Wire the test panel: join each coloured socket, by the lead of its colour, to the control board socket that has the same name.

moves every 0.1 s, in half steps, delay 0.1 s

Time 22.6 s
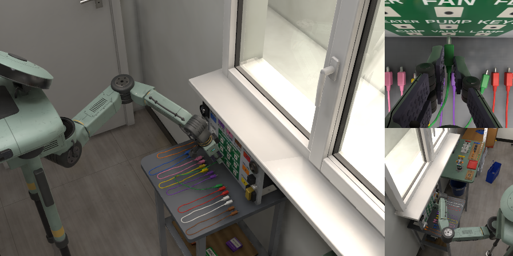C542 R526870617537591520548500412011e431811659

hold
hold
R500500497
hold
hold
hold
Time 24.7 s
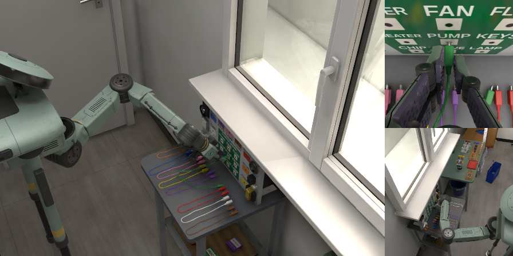C542 R529870619554579530548501412011e429810660

R507500504
R512502505
R515504507
R518504507e507498495
R518504507
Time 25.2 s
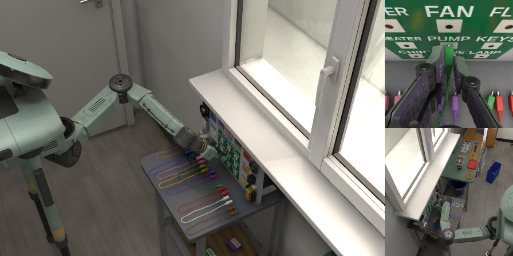C542 R530870620558575531548500412011e428812661

R515504507
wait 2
R512504505
R506504502
R503502500
R498502499
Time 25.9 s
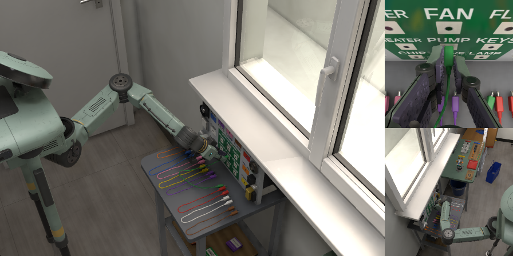C542 R530870620557576531547500412011e428811661

hold
hold
R500502497500500500513
hold
hold
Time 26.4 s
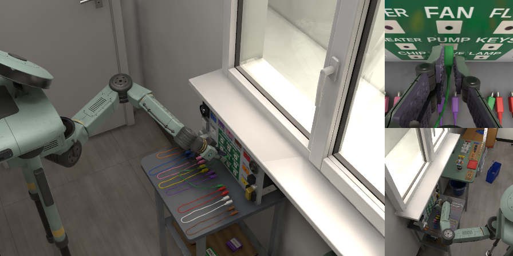C542 R530870620558575531547500412013e428811661

R499500502
hold
hold
hold
R480476489499504504495
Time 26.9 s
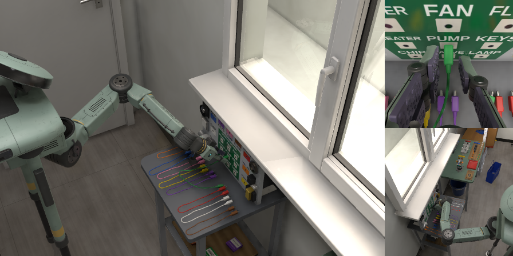C542 R530870619558575531547500412024e428811661

R462454477496506507500e483468504
R453452459492514516500e482462503
R455472445490520525500
R467504434487524531500
R479528431489524532500
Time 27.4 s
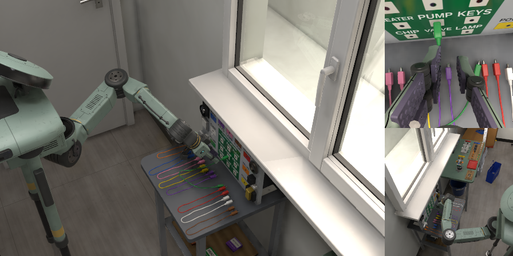C542 R520862610551584520537500407019e425805661

R488544433490524531500
R493544440493522528500
R497530463496514517500e528512482
R499510486e508496494
Re501498498
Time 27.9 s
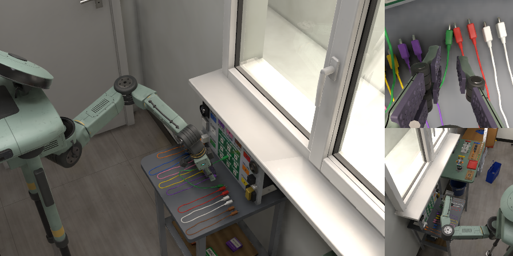C542 R518871596534594508521500402019e434810656

hold
hold
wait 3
R500500503
hold
hold
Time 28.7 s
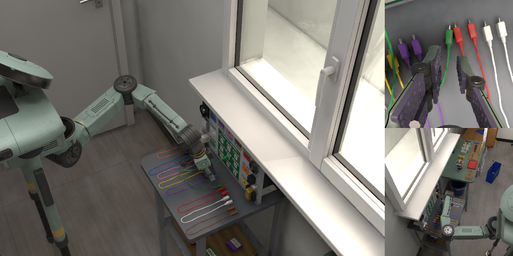C542 R518871597534594507521500402019e434810656

hold
R504512501500512500508
R510526503500524500500
R512534507500530500500
R513536506500530500500e492522509
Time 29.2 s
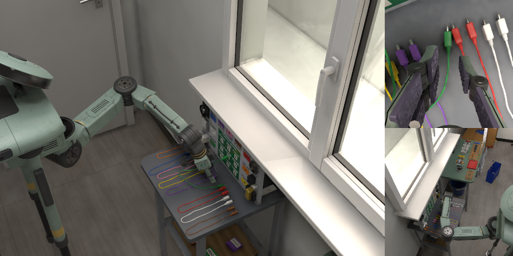C542 R519874597534594504511500401027e433812657

R516542506500530500500e494522508
R517546504500528500500
R516546503500520500500
R513540500500510500500
R507524501
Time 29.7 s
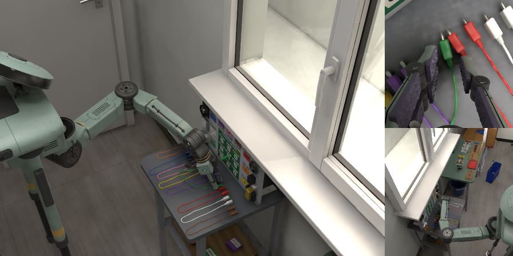C542 R523885598534594496488500401027e433819658

R503508500
hold
hold
R503504500500500500473
hold
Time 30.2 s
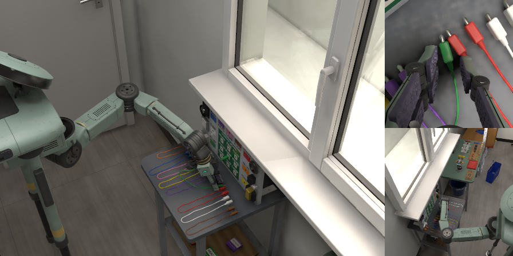C542 R524887598534594496488501401027e434821658

hold
hold
R498504499
hold
hold
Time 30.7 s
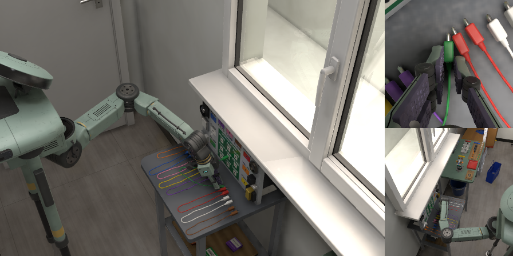C542 R524887598534594496487501401011e434821658

hold
hold
hold
R487472500499498502500
R476438504500494500500e483464512
R467408512500482497500e472446515
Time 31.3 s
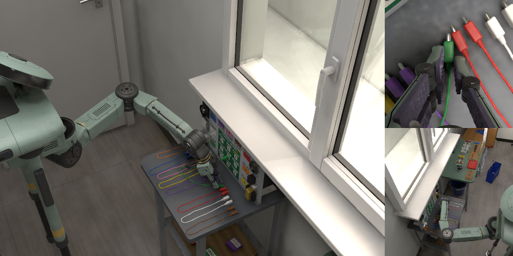C542 R523884598534594496488500401011e433820658

R461404522500472497500e467442514
R459420547500468497500e455450520
R463440573500466497500e440460528
R471480595500466497500e438484532
R482514604500466497500e445506529
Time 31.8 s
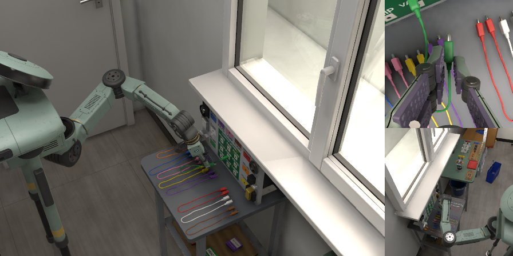C542 R513864610537593505513500401011e422807664

R489538608500466497500e449518528
R493546603503468497500e459520521
R494546601503468497500e465520518
R495542591503472497500e470520514
R497534573503480497500e475514511
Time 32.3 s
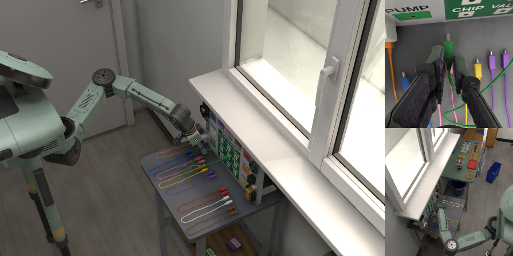C542 R510874637536592516541500409011e410811670

R500524550
R501512527
R500504510500500500500
hold
hold
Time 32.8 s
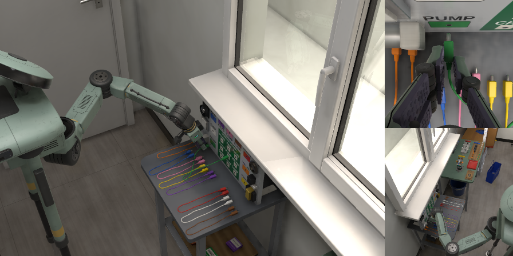C542 R510878646536591519547500412011e406814672

hold
hold
R501500498
hold
R501500498
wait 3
R505500504
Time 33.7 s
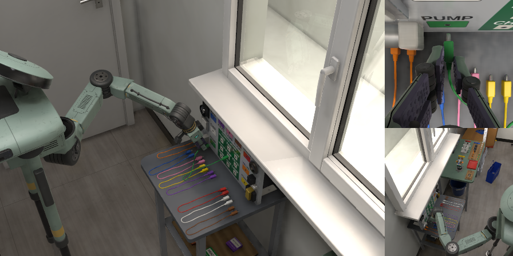C542 R510878645536591519547500412011e406814671

R509498508
R512498507
R511500506
R509500505
R507500504
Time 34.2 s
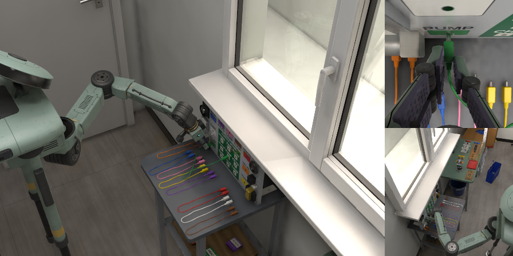C542 R512878647536591519547500412011e407814671

R507500504
R507500504501498498500
R506498502506498489500
R503496503511500480500
R502496501513502475500
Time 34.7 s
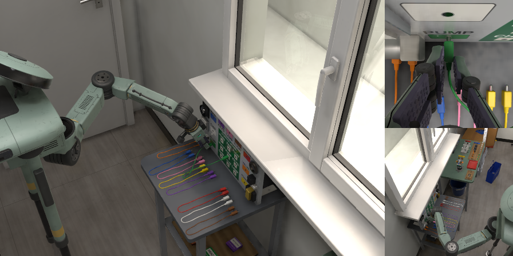C542 R513878647539590522548501412011e408815671

R500498500513500475500e471506510
R500498500513500475500
R500498500512500476500
R504500501507502485500
R507502504
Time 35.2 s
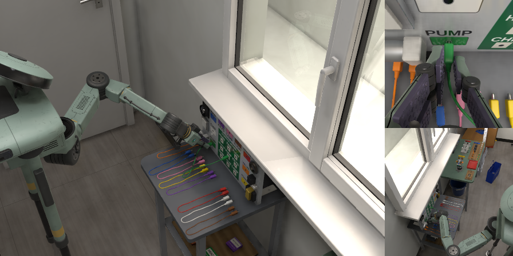C542 R513878647556576531548501412011e401817673

R513502506500500497500
R516504508
R518506510
R516506508
hold
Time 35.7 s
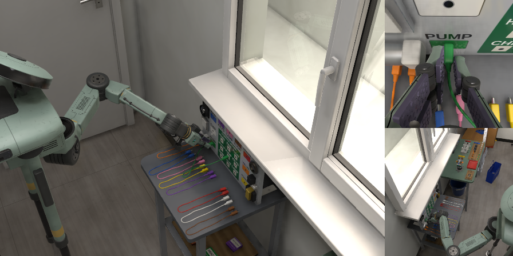C542 R514878648557576531548500412011e401819673

hold
R511504506e504494498
R507504504e500494500
R503502503e496502502
R500502500e496504502
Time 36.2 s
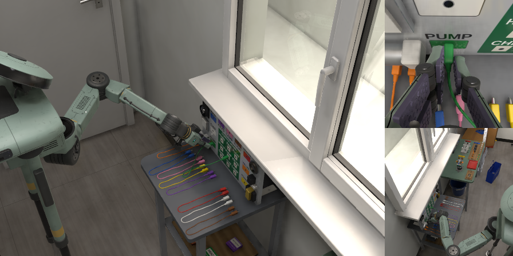C542 R514878648557576531548500412011e401818673

hold
hold
R500500500500502500513
hold
hold
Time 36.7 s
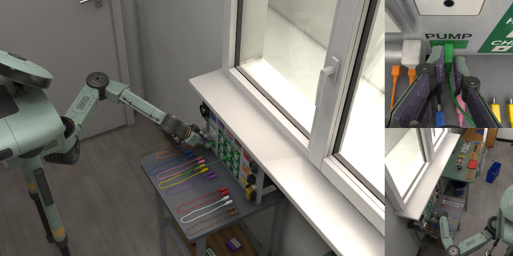C542 R514878648558575531547500412012e401818673

hold
hold
hold
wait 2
R480476489499498502493
R462450477499498504500
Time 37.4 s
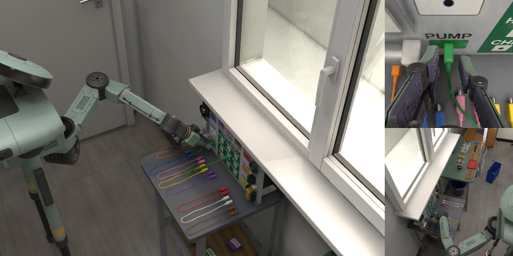C542 R514878648558575531547500412024e401818673

R452432461496500507500e480450499
R452432445494500511500e494442492
R470444420494498513500
R492462400494498513500
R517488395493498515500e592480467
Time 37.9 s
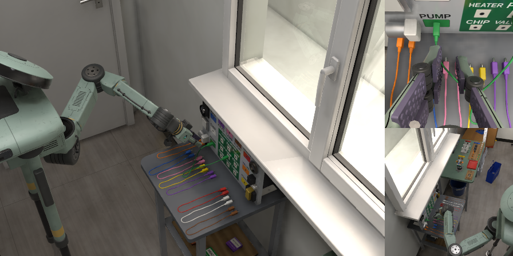C542 R504863633552581529548500412017e399807672

R531502393491498514500e607490456
R538510394491498514500e606496450
R538514394493498512500e603502445
R539514393493500512500e602506436
R537514396493500512500e592506433
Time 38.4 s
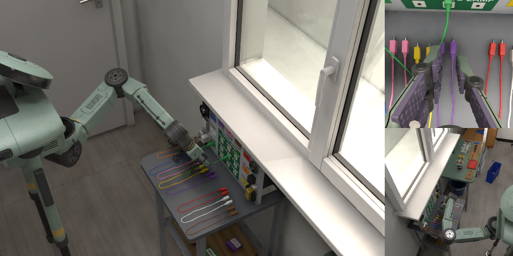C542 R512864606541588524550500413017e425804661

R537514396491498514500
R537512398493498512500
R534510406494500511500
R528508422495500509500e554508438
R517506454e530500460
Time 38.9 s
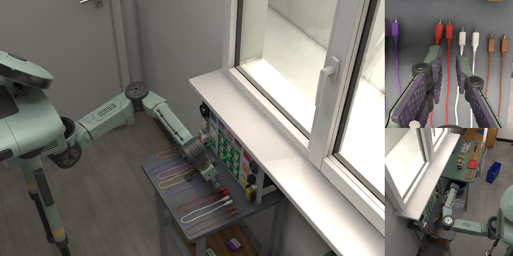C542 R522867580531593519551501414017e447808643

R507502482497500500500
R500500500
hold
R499500502500500500500
hold
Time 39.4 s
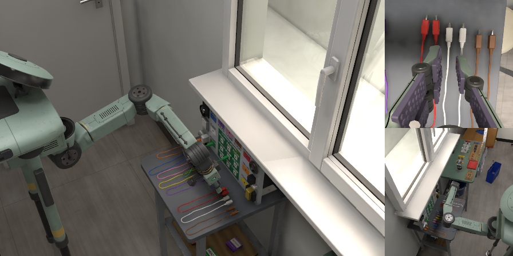C542 R523867577530594517551500414017e451808638

R505516504
R518546510500504500500
R525570513
R528576516500504500500e507538501
R524566515500504500500e506530499
R520554511e504528498
